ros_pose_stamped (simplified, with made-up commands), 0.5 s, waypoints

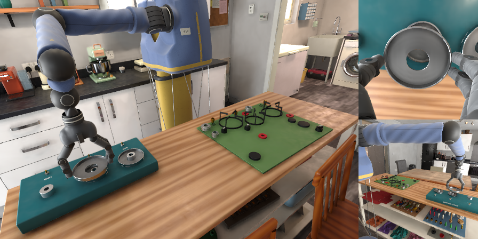R 614 -829 125, -1 1 -100, 1 100 1, 118, tips 0 -73 177, 15 68 178, -15 68 178. Base. Camera 1282 -838 584, -76 46 -47, 55 83 -7
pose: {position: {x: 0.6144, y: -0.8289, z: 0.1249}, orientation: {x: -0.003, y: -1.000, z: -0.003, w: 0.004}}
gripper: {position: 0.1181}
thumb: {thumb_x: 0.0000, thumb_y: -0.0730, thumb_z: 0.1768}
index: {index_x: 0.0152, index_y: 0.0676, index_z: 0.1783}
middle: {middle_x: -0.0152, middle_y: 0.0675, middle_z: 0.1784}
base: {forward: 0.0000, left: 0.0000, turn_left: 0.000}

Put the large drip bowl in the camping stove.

pose: {position: {x: 0.5949, y: -0.9537, z: 0.1203}, orientation: {x: -0.004, y: -1.000, z: 0.002, w: 0.003}}
gripper: {position: 0.1035}
thumb: {thumb_x: 0.0000, thumb_y: -0.0595, thumb_z: 0.1780}
index: {index_x: 0.0152, index_y: 0.0578, index_z: 0.1793}
middle: {middle_x: -0.0152, middle_y: 0.0577, middle_z: 0.1793}
